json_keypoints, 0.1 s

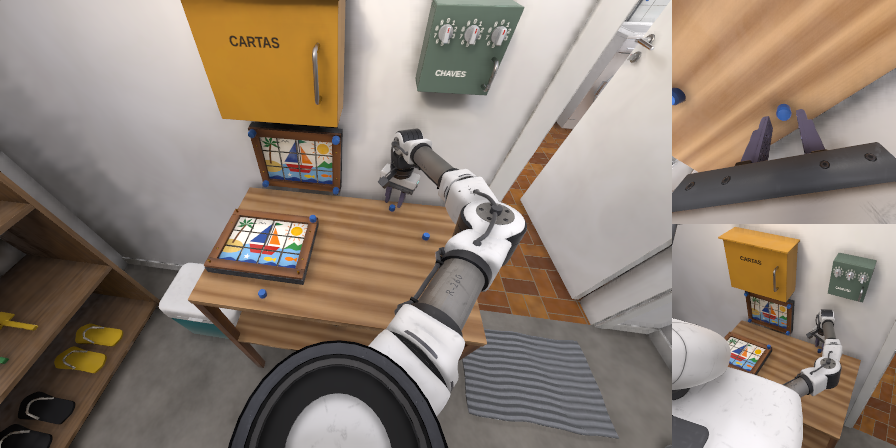R 868 -183 40, 1 0 -100, 52 85 1, 34. Base. Camera 247 1 639, 65 1 -76, 2 -100 0
{"arm": {"points": [866.1, -182.5, 160.0, 853.7, -205.4, 39.8, 881.7, -159.7, 40.2]}, "base": [0.0, 0.0, 0.000]}

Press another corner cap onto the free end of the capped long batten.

{"arm": {"points": [865.0, -182.1, 143.0, 852.7, -205.4, 22.9, 880.7, -159.6, 23.1]}}
